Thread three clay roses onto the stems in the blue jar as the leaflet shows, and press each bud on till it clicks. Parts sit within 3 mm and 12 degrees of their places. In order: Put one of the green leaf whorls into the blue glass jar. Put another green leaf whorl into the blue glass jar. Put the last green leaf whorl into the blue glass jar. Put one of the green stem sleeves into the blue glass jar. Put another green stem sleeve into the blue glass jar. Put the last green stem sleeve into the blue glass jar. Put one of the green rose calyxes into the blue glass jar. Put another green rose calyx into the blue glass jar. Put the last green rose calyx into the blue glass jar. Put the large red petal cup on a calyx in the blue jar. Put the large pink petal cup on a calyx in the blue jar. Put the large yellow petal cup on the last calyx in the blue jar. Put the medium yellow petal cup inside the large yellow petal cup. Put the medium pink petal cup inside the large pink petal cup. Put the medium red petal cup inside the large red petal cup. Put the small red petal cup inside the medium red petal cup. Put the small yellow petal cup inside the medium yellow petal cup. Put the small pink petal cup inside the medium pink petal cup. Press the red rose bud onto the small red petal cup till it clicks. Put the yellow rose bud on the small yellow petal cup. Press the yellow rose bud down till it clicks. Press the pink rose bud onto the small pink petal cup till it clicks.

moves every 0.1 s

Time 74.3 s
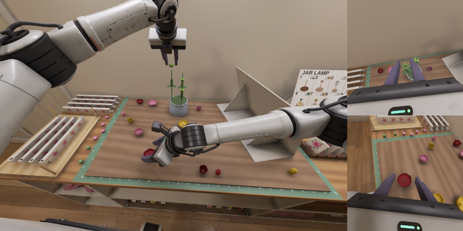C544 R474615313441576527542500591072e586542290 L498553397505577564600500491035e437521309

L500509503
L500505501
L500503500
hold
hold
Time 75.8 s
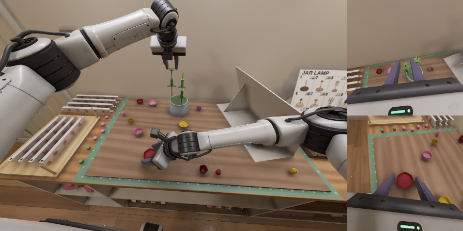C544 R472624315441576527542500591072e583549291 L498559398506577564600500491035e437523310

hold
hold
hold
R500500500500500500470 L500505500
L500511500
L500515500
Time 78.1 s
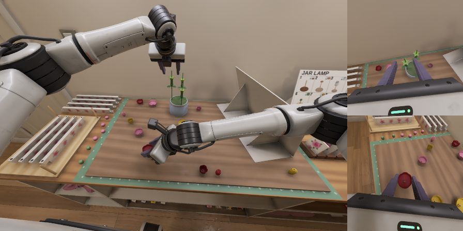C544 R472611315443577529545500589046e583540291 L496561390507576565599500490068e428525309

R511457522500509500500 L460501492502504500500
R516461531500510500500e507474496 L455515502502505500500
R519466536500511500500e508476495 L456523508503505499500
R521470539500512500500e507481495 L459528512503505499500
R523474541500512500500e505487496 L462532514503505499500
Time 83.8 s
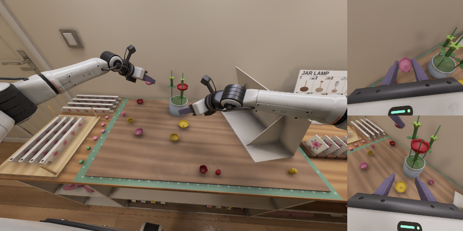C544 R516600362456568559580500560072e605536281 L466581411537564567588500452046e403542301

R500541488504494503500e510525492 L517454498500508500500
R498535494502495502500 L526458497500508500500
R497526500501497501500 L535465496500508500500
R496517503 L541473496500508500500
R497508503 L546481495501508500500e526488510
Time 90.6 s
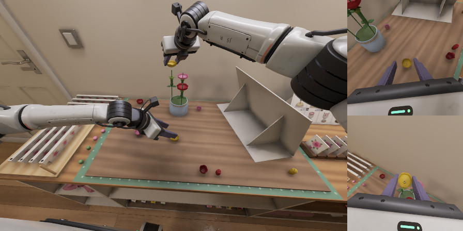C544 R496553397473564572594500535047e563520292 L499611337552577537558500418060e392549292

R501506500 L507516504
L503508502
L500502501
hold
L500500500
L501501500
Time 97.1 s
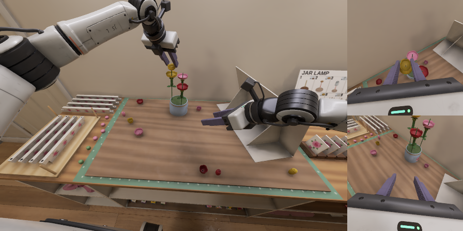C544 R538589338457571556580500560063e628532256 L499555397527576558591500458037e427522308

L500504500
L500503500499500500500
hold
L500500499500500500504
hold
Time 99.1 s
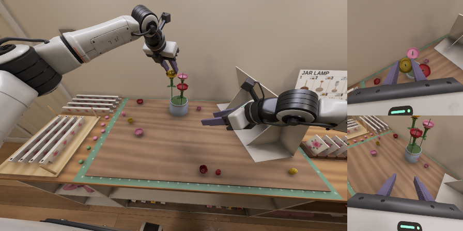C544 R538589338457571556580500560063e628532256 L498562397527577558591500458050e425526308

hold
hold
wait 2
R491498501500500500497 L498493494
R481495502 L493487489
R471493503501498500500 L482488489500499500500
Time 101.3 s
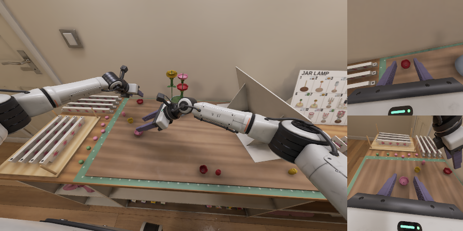C544 R458609346420558515519501598060e574560290 L441609410507571570600500490060e399547298

R483522504501497501500 L502524513
R488514503 L502516509
R494507501 L501508504
hold
hold
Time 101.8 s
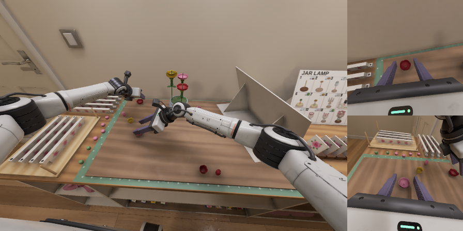C544 R454615346419557514517501599060e566565290 L441615413506571570600500491060e404551300

hold
R497506501
R495512501
R495514500
R497513500
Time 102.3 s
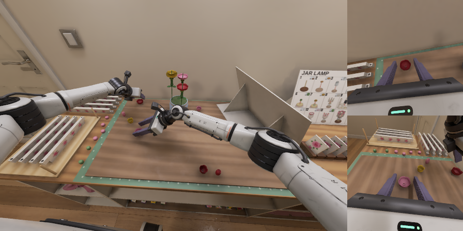C544 R452619347419557514517501599060e563567289 L441615413506571570600500491060e404551300

R498510500
R500507501
R500504501
R500501500
hold
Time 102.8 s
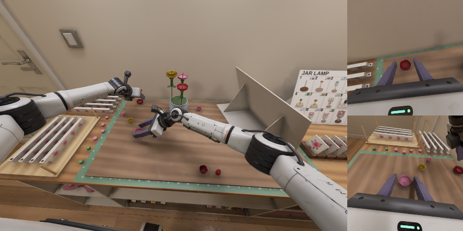C544 R452622347419557514517501598060e561569288 L441615413506571570600500491060e404551300

hold
R501500500500500500471
hold
hold
hold
hold
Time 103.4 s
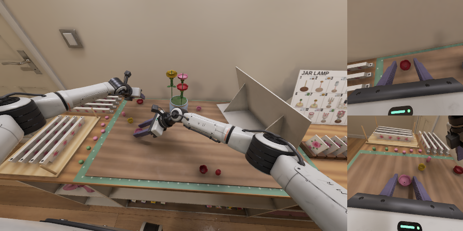C544 R452622347419557514517500598044e562569288 L441615413506571570600500491060e404551300

hold
hold
hold
hold
R500491500500500500493
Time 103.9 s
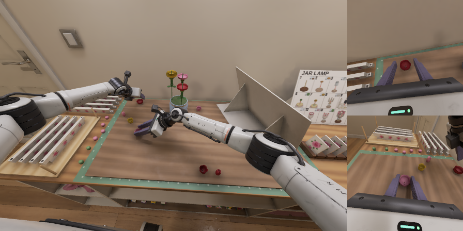C544 R452622347419557514517501598037e562569288 L441615413506571570600500491060e404551300

R501481500500500500504
R505471500500502499500
R512464498500504500500
R522460496500506500500
R530459496500507500500
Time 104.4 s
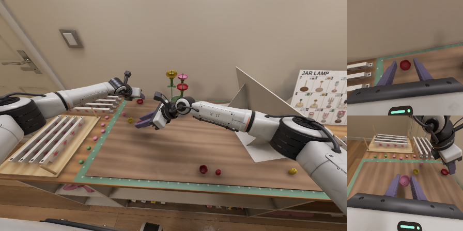C544 R459603346421558521525500597037e573557291 L441615413506571570600500491060e404551300

R534461502500509500500
R536463510499510500500
R536465518499510500500e526469494
R535468524500511500500e520474494
R533469528500512500500e515479494
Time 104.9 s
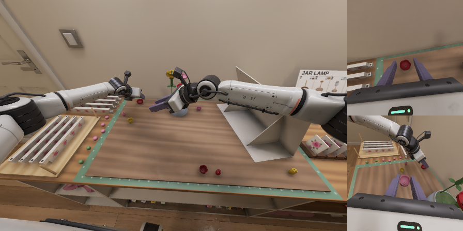C544 R479583355427558536545500590037e590539289 L441615413506571570600500491060e404551300

R533470531500513500500e511481495
R533471532500513500500e509481495
R532472533500513500500e505480496
R532472533500513500500
R532471533500513500500
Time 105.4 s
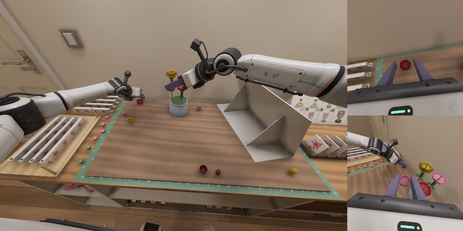C544 R497567373438558553565500576037e595529286 L441615413506571570600500491060e404551300

R532471533501512500500 L500500500
R531472534501512500500
R530473535500512500500
R527473537500511500500
R517478542501511499500
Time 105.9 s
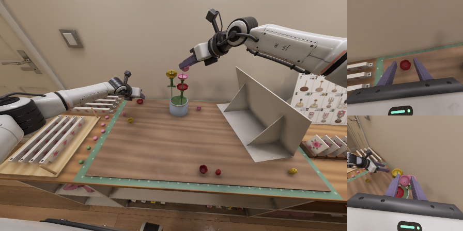C544 R513552393451557565580501560037e590523287 L441615413506571570600500491060e404551300

R505486543501510499500
R496503534501508500500
R493520522501506500500
R495524512501504500500
R498520504
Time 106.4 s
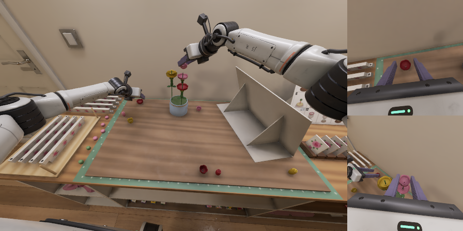C544 R511557407459557571586500550037e574525292 L441615413506571570600500491060e404551300

R499512500
R500506499
hold
R500501500
hold
hold
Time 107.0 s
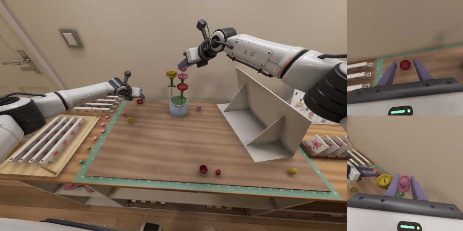C544 R511560406459557571586500550037e575527293 L441615413506571570600500491060e404551300

R500502500 L499506504
R500504500 L499512509
R500505500 L500515508
R500504500 L499513505
R500503500 L499509502
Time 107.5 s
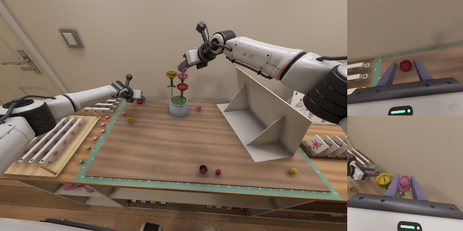C544 R511562406458557571586500551037e575528293 L441621416506571570600500491060e408554302

R500504500 L500506501
L501504500
hold
hold
hold
R500504500 L500499499
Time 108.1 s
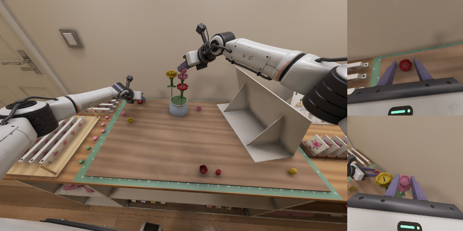C544 R511563406459557571586500550037e575528293 L441622416506571570600500491060e409555302

R500509500 L501499498500500500471
R500512500 L501499499
R500513500
R500510500
R500506500500500500514
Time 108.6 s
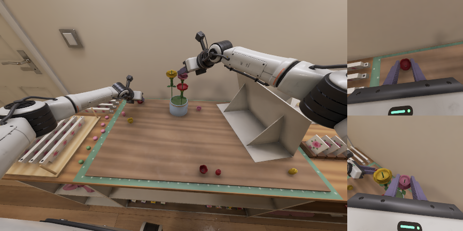C544 R511568407459557571586500550037e576531293 L441622416506571570600500491037e408554302

hold
hold
hold
hold
hold
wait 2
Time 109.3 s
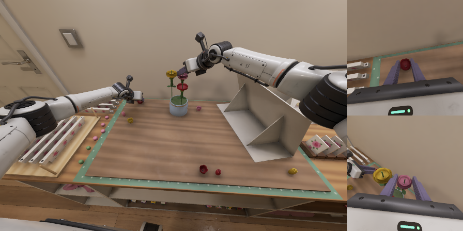C544 R511569407459557571586500550051e576531293 L441622416506571570600500491036e408554302

R503495494 L500492500
R507491486500500500496 L500482499
R510488477500498499500 L502472497
R510489469499496499500 L506467493
R508496459499494499500e538487483 L512464486500499500500
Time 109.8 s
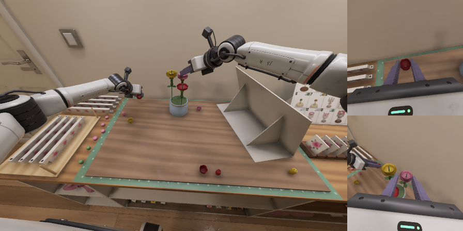C544 R516564395457558569584499554047e588526289 L443609413506571570600500492036e405550301

R505504452499491499500e539491480 L517462479
R503508450498490499500 L520463476500499500500e489479496
R501511449498489498500 L522465474e492480497
R500512449498488498500 L523466472499499500500
R500513450498488498500 L524467472499498500500
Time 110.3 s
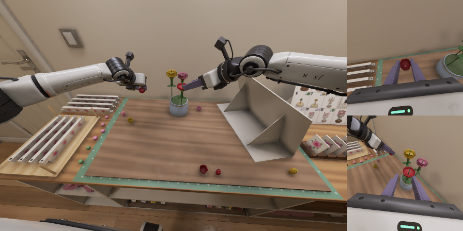C544 R517568367446560559572498569047e608524277 L455588399504570571600500494036e399539298

R500513450498487498500 L524467472
R500514450497486498500 L525466472499499500500
R500514450497486498500e520507481 L524466472
R500513449498486498500e519506480 L525467472499499500500
R500514449498486498500e516506481 L527468473500498500500
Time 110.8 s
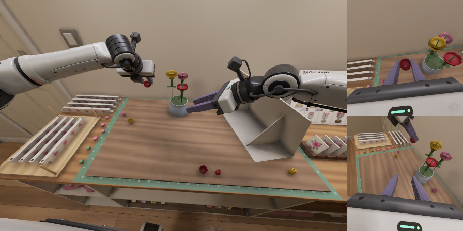C544 R518576339436564542553497585047e620528266 L469570384503571571600500496036e401531299

R500514450498486498500e515507481 L530469475500498500500
R502515451498486497500e515510481 L534472480
R504517451498487497500e513511481 L538475485499499500500
R507521453498487498500e513511479 L543482494
R510524456498487499500 L546490504500499500500
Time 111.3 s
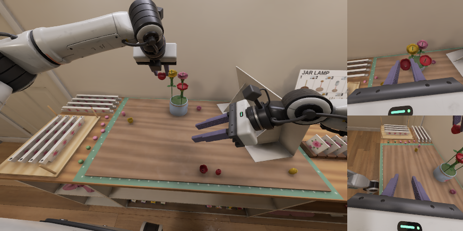C544 R521585312430568524531498595047e629532255 L490556376501571570600500499036e416522305

R516529463498488498500 L546498512
R521534470498489498500 L544505516501499500500
R524537479498490498500 L539508517
R524539486499491498500 L531510514
R516537491499493499500 L518513509
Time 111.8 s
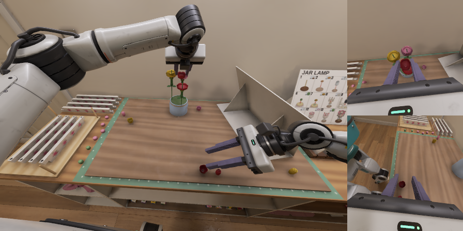C544 R532605299429570509512499599047e634541243 L511559384499571570600501500036e441522309

R507532494499495499500 L507514504501500499500
R499524498500497499500 L501511502
R496516500500499499500 L500505500
R496508500 L499502500
hold
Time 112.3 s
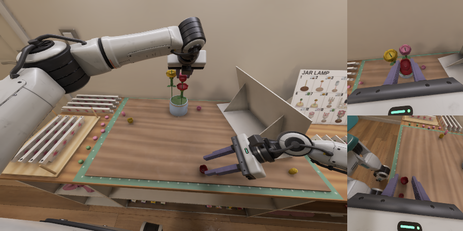C544 R532614298430571506508500600047e633546245 L511563385500571571600500501036e442525310

L500500500
hold
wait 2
R497506500 L500502500
R493511501e497501508 L500504500
R493513501 L500505501
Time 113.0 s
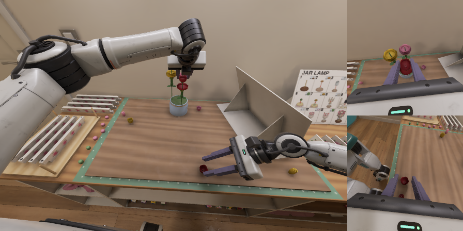C544 R531617298430571506508500600047e632546247 L512564384500571571600500501036e442525310

R496512500 L500505500
R499510499 L500504500
R500507500 L500503500
L500502500
R500501500
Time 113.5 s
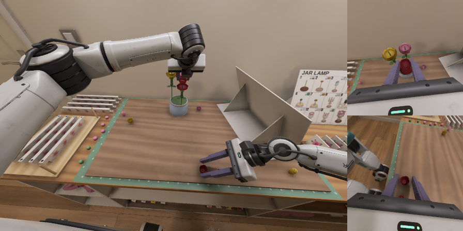C544 R530622299430571506508500600047e631548249 L512566385500571571600500501036e442526310

hold
hold
R500500500500500500474 L500504500
L500509500
L500512500
L500513500
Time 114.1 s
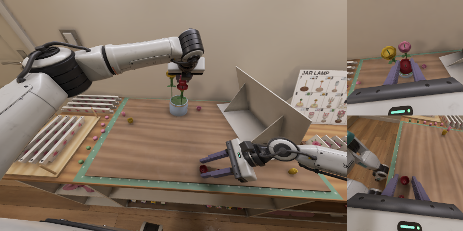C544 R530622299430571506508500600047e631548249 L512570385500571571600500500036e441528310

L500510500
L500506500500500500515
hold
hold
R500500500500500500492
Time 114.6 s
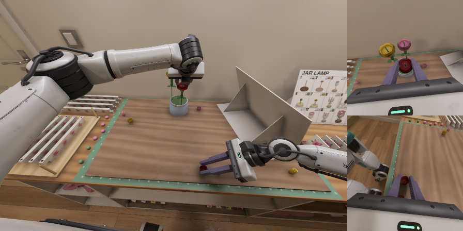C544 R530622299430571506508500600028e631548249 L512573384500571571600500500051e441529311

hold
hold
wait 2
R500491500 L500494494
R500481500 L498489488
R500471500500501500500 L491488482500501500500
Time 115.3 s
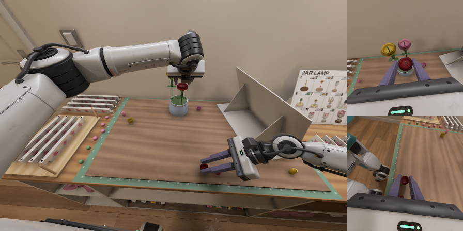C544 R530616298430571506509500600028e632546248 L511569381500570571600500500051e440528310

R499463502500503500500 L482492479499502500496
R497459511500506500500 L469503482499503500500
R494458522500507500500e498482508 L459515487498504501500e452505493
R492462532500508500500e493482517 L455523491498505501500e448510489
R491468540500510500500 L456525492498506501500e451512486
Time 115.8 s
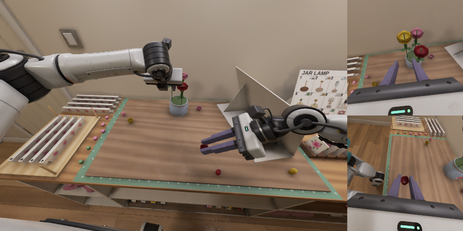C544 R527594310432571515522500598028e631538250 L491575372505572569600500492047e418530307

R490473543500511501500 L456526493498506501500e452513482
R490475545500511501500 L456525494498506500500e454512478
R490477546501511500500 L457526494497506500500
R490478547501511500500 L457525493497506500500
R490478547501512500500 L457525493498506501500
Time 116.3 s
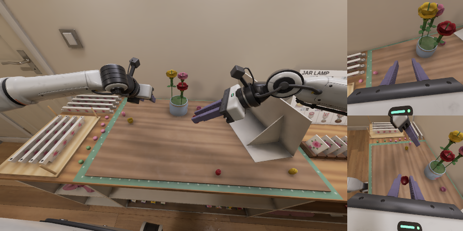C544 R521581335436571529542501591028e622531265 L467589368513574566598500480047e392537294

R490478546501512500500 L457525494499506501500
R491478547501512500500 L457525494498506500500
R491478547501511500500e473483522 L457526494498506500500
R490479547501511500500 L458527496499505500500
R490479546501511500500 L460527497499505500500
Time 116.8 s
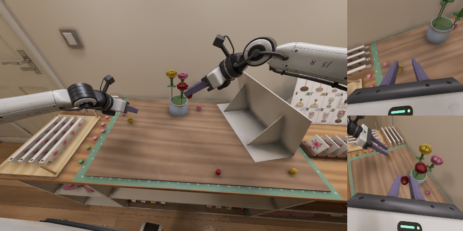C544 R515569361443571542560501580028e607522278 L443604365520576562595500470047e376541275

R490479546501510500500 L469527499499504501500e489501482
R491480546501509500500 L479525503499502501500e496501493
R492485542500507499500 L491520505499501500500e500503500
R493490535501505499500 L499516505e502503504
R496500522501503500500 L501508504
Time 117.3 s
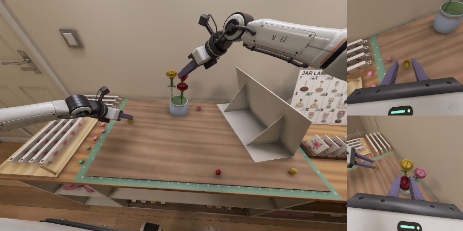C544 R510560383450571549570500572028e587519288 L436615367522577560594500466047e374543271

R499509510
R500509504
R500506501
hold
hold
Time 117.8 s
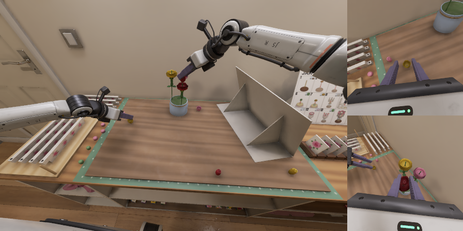C544 R509564385450571550570500571028e585521289 L436615367522577560594500466047e374543271

hold
R500502499 L503506503
R501504499 L505511506
R501505500 L504513505
R500504500 L503512503
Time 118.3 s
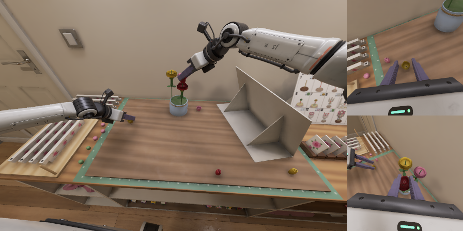C544 R510565384450571549570500571028e586522289 L438620369522577560594500466047e376544274

R500503500 L501510501
R500503500 L500507500
R500502500 L500503500
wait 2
R500501500 L500500500500500500474
R500504500
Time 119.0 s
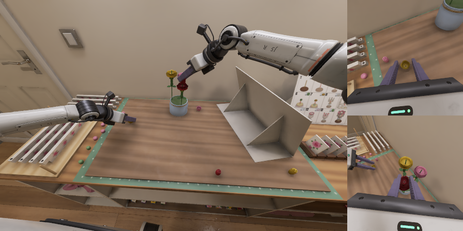C544 R510566384450571549570500571028e586523289 L438622369522577560594500466047e376546275

R500509500
R500512500
R500510500
R500506500500500500511
hold
